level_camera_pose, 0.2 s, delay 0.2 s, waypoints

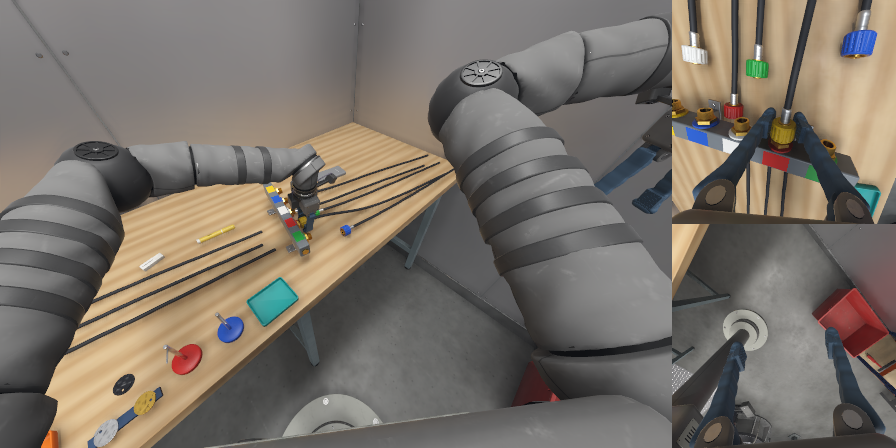R 495 268 302, 0 100 0, 99 0 10, 124. L -101 526 515, -11 98 19, 48 22 -85, 26. Camera 578, 0 72 70, 100 0 0
R624567326500600500599500510124 L475631379489598519548522415026

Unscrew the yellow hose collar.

R624567325 L475631379487596524548527416038
